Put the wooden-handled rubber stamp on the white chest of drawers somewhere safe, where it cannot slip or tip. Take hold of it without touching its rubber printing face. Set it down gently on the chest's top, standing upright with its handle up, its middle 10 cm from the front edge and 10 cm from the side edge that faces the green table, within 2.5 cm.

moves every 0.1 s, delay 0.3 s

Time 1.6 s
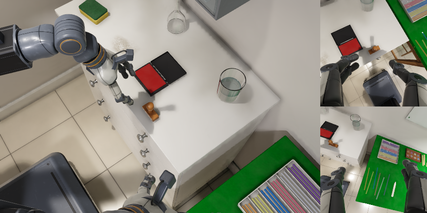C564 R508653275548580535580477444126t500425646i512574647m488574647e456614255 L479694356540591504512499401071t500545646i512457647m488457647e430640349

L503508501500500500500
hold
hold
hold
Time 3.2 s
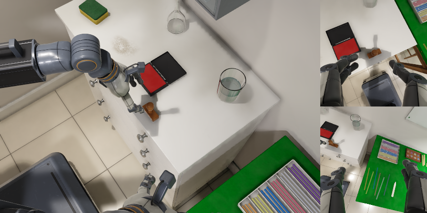C564 R508653275548580535580477444126t500425646i512574647m488574647e456614255 L483702356540592506515500401064t500541646i512460647m488460647e434647348

L509521500t500488500i500512500m500512500
L507517500t500495500i500503500m500503500
L505513500t500495499i500504499m500504499
L503509501t500497500i500503500m500503500
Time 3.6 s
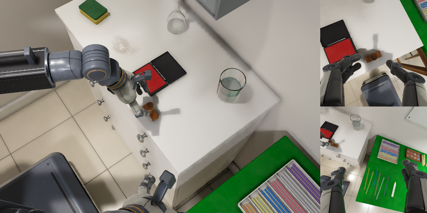C564 R508653275548580535580477444126t500425646i512574647m488574647e456614255 L488712356540592506515500401049t500534646i512468647m488468647e439656348

L502505501i500502500m500502500
Lt500494498i500505499m500505499
Lt500499500i500501500m500501500
Lt500496499i500503499m500503499
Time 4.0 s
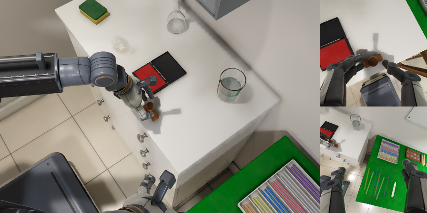C564 R508653275548580535580477444126t500425646i512574647m488574647e456614255 L490718356540592506515500401038t500527645i512473646m488473646e441659348

Lt500499501i500502501m500502501
Lt500491501i500510501m500510501
Lt500499500i500501500m500501500
Lt500493498i500505498m500505498
L499499500t500496500i500506500m500506500
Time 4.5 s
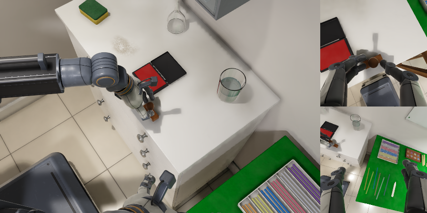C564 R508653275548580535580477444126t500425646i512574647m488574647e456614255 L490718356540592506515500401028t500522645i512477647m488477647e441660348

Lt500497500i500504500m500504500
Lt500495498i500505499m500505499
Lt500491496i500506497m500507497
hold
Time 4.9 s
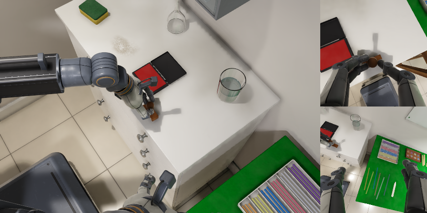C564 R508653275548580535580477444126t500425646i512574647m488574647e456614255 L490718356540592506515500401017t500517645i512483647m488482647e441660348

Lt500491497i500506498m500507498
hold
hold
L499495500
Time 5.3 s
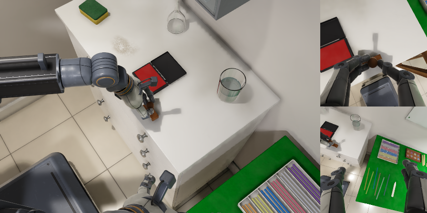C564 R508653275548580535580477444126t500425646i512574647m488574647e456614255 L490718356540592506515500401015t500516644i512484645m488483646e441660348

L500491500
L501486499
L503483498
L507481495
L511481494
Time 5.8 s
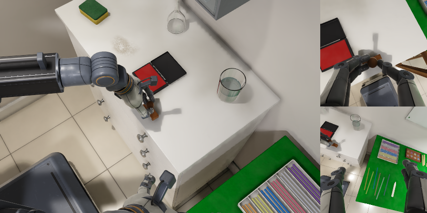C564 R508653275548580535580477444126t500425646i512574647m488574647e456614255 L491716356540591506515500401015t500516644i512484646m488483646e441657348

L512485493
L510490494
hold
hold
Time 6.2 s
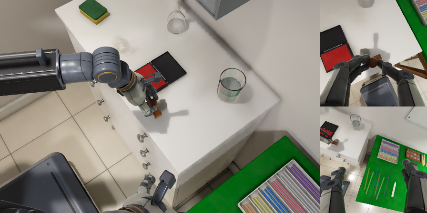C564 R508653275548580535580477444126t500425646i512574647m488574647e456614255 L494709354540592506515500401015t500516644i512484646m488483646e445652346

L499499500
hold
L500499500
L504499498
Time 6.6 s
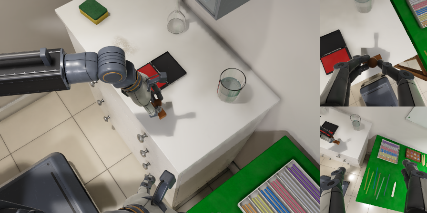C564 R508653275548580535580477444126t500425646i512574647m488574647e456614255 L496708353540592506515500401015t500516644i512484646m488483646e447651346

L510498494500501500500
L519498490500502500500
L526498486500503500500
L532500483500504500500
L534502481500504500500
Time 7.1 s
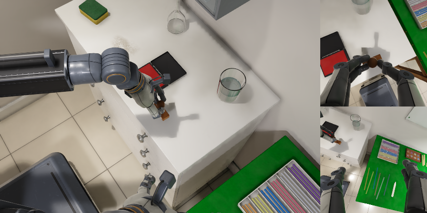C564 R508653275548580535580477444126t500425646i512574647m488574647e456614255 L501707350540592506514500401015t500516644i512484646m488483646e451651344

L530508483500504499500
L523513487500504499500
L513516493
L505517497
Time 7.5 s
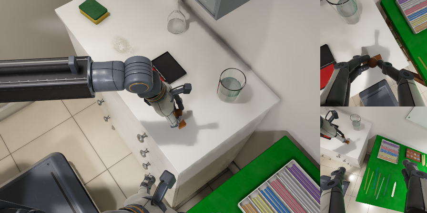C564 R508653275548580535580477444126t500425646i512574647m488574647e456614255 L514709343540592504509500400015t500516644i512484646m488483646e465652339

L500514499500501500500
L499509500
L499505500
L499503501
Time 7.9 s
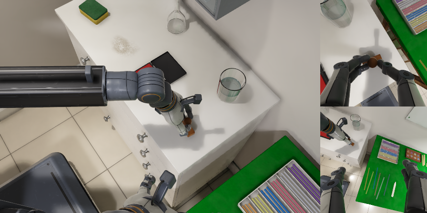C564 R508653275548580535580477444126t500425646i512574647m488574647e456614255 L518716341540592503506500400015t500516644i512484646m488483646e468658338

L499501500
hold
hold
hold
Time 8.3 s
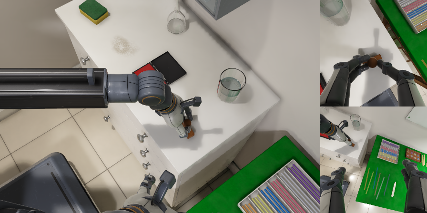C564 R508653275548580535580477444126t500425646i512574647m488574647e456614255 L518718341540592503506500400015t500516644i512484646m488483646e468660338

Lt500496499i500503500m500504499
Lt500501500i500501500m500501500
Lt500502500i500499500m500498500
Lt500503500i500497500m500497500
Lt500503500i500496500m500496500
Lt500506500i500494500m500495500
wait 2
Lt500502500
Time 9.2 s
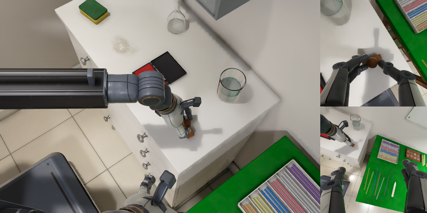C564 R508653275548580535580477444126t500425646i512574647m488574647e456615255 L518719341540592503506500400022t500519645i512480646m488480646e468660338

Lt500502501
L498497501t500505501i500496500m500496500
L497493501
L494488500t500506500i500494500m500494500
L491482499m500495500
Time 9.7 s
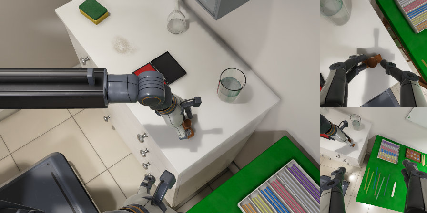C564 R508653275548580535580477444126t500425646i512574647m488574647e456614255 L518718341540592503506500400033t500525645i512476646m488476646e468660338

L488476499t500506500i500494500m500493500
L484470499m500495500
L481466499t500507500i500493500m500494500
L479463499t500505500
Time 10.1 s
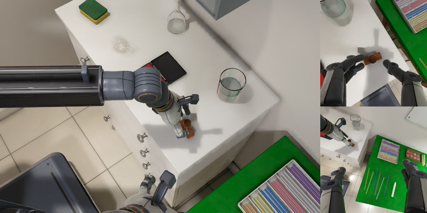C564 R508653275548580535580477444126t500425646i512574647m488574647e456614255 L515712341540592503506500400045t500532645i512470646m488470646e465655338

L479466499t500507500i500493500m500493500
L481471500
L485477500t500506500i500493500m500493500
L489483500
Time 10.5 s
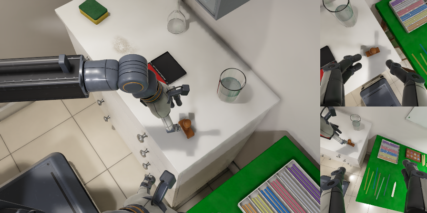C564 R508653275548580535580477444126t500425646i512574647m488574647e456614255 L507698341540592503506500400058t500538645i512463646m488464646e457643338

L492490500t500503500
L496495500
hold
hold
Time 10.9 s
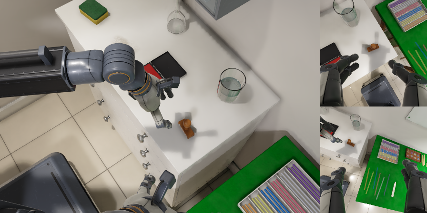C564 R508653275548580535580477444126t500425646i512574647m488574647e456614255 L502691340540592503506500400070t500544645i512457646m488457646e453637337

hold
hold
hold
hold
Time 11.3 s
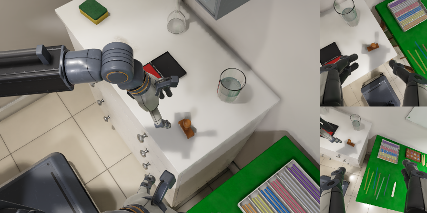C564 R508653275548580535580477444126t500425646i512574647m488574647e456614255 L502691340540592503506500400070t500544645i512457646m488457646e453637337

hold
hold
hold
hold
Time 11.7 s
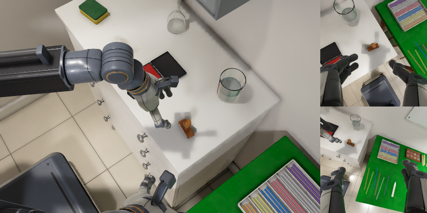C564 R508653275548580535580477444126t500425646i512574647m488574647e456614255 L502691340540592503506500400070t500544645i512457646m488457646e453637337

done
